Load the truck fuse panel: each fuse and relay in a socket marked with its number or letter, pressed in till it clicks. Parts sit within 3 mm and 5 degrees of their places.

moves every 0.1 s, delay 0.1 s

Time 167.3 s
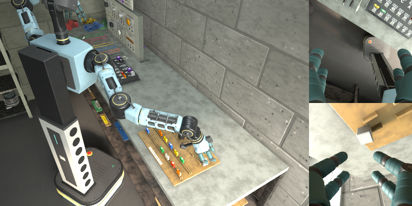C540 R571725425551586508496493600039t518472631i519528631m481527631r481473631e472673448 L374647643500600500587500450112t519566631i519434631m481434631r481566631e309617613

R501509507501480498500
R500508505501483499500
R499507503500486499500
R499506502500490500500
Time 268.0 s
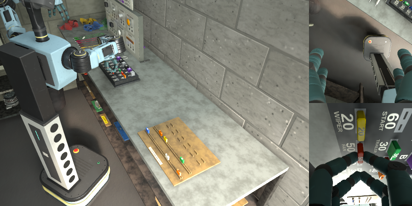C540 R432732618528589465585494552001t518491630i519509631m481505629r481495629e451661572 L344647649500600500587500450112t519566631i519434631m481434631r481566631e279617619

R501507498
R501510498
R501512498
R501512497
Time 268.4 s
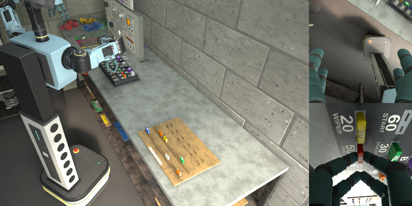C540 R432733618528589465585494552001t518491630i519509631m481505629r481495629e450662572 L344647649500600500587500450112t519566631i519434631m481434631r481566631e279617619

R501513497t500530479i500456461
R501512497
R501507498
R501503498
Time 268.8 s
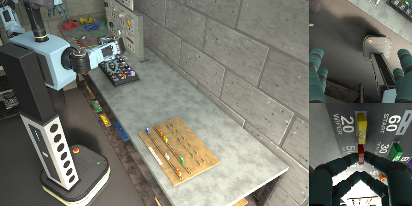C540 R432733618528590466585493552001t518492629i519509631m481505629r481495629e450662572 L344647649500600500587500450112t519566631i519434631m481434631r481566631e279617620

R501499499
R500497499
hold
hold
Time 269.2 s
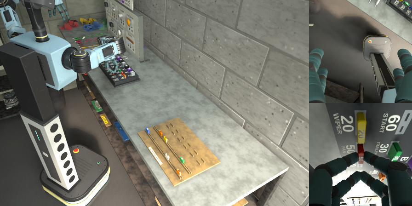C540 R432733618528589465585494552001t518492629i519509631m481505629r481495629e451662572 L345647650500600500587500450112t519566631i519434631m481434631r481566631e279618619

hold
Rt500516492i500474485m500477486r500523486
R500499499t499500500i500499500m500501500r500501500
Rt500498500i500502500m500502500r500498500
R500498498t500496500i500504500m500504500r500496500
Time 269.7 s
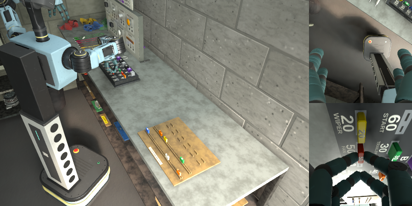C540 R432733618528589464585494552004t518490630i519511632m481506630r481494630e450662572 L345647650500600500587500450112t519566631i519434631m481434631r481566631e279617619

R500492498t501490500i500510499m500511500r500488500
R502486497t501486501i500513499m500513501r500486501
R506478492t500491501i500509500m500512501r500488501
R512475484i500504500e518483489
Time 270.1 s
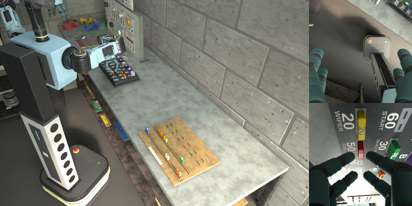C540 R432730618528589465585494552026t519479631i519521631m481517631r481483631e452660572 L344647650500600500587500450112t519566631i519434631m481434631r481566631e279617619

R522477472m500504500r500496500e528482478
R531483459m500502500e537483467
R538489450
R542494445499501501500
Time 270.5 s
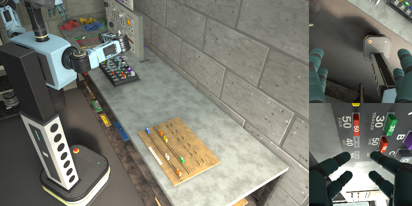C540 R439723609528590465585494552030t518477631i519523631m481522631r481478631e464654562 L344647650500600500587500450112t519566631i519434631m481434631r481566631e279617619

R542498443
R542500443
R540500442
R540500441e524497438
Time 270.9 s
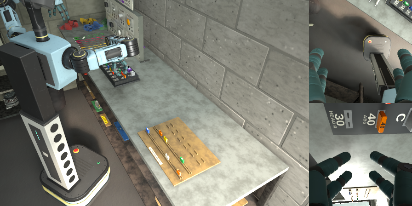C540 R454722591527590465585495552029t518477631i519523631m481522631r481477631e476653543 L345647649500600500587500450112t519566631i519434631m481434631r481566631e279617619

R539500441e519497436
R538500440
R538500440498500501500
R537501440
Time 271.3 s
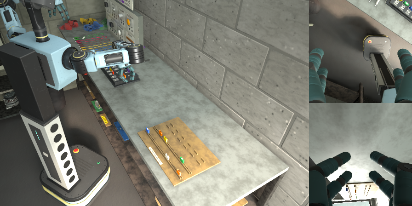C540 R467722572527590465585495552029t518477631i519523631m481522631r481477631e482653520 L345647649500600500587500450112t519566631i519434631m481434631r481566631e279618619

R537501440
R536501439
R535500438
R534500438
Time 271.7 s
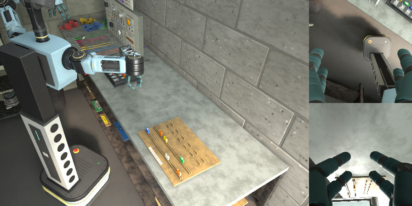C540 R480722552526590464585496552029t518477631i519523631m481522631r481477631e480657495 L345647649500600500587500450112t519566631i519434631m481434631r481566631e279618619

R533500438
R533500437498501500500
R532500436e462517446
R532500436e460514451
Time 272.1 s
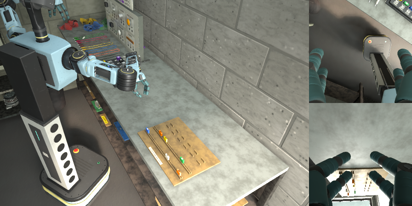C540 R491722532525590464586497551029t518477631i519523631m481522631r481477631e469662474 L345647649500600500587500450112t519566631i519434631m481434631r481566631e279618619

R530500436e459513458
R530500436e460509464
R529500435
R529500434
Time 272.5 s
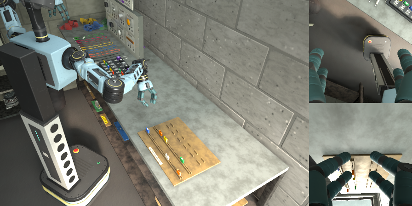C540 R502722511525590463586497551029t518477631i519523631m481522631r481477631e456666461 L345647649500600500587500450112t519566631i519434631m481434631r481566631e279617619

R528500434499500500500
R527499434e471500483
R526499433e475501487
R526499433e478500489
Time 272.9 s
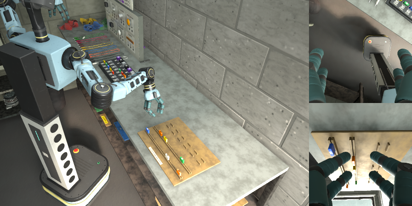C540 R512723490524590463586498551029t518477631i519523631m481522631r481477631e445666454 L345647649500600500587500450112t519566631i519434631m481434631r481566631e279617619

R525500432498500500500e483500492
R524499432
R523499432
R522499432
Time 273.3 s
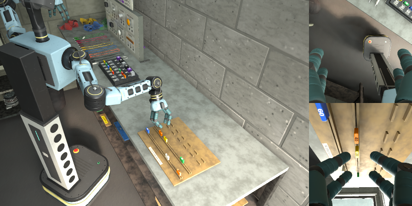C540 R520723468523590462586499551029t518477631i519523631m481522631r481477631e441665452 L345647649500600500587500450112t519566631i519434631m481434631r481566631e279617619

R521499432
R520499432e503501501
R520499432e507502503
R519499432e512502505
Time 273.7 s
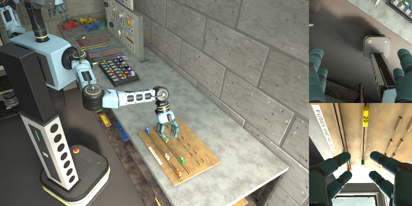C540 R528723446523590462586499551029t518477631i519523631m481522631r481477631e441665452 L345647649500600500587500450112t519566631i519434631m481434631r481566631e279617619

R519500432498500500500e518502509
R517501433
R515504439
R513508446
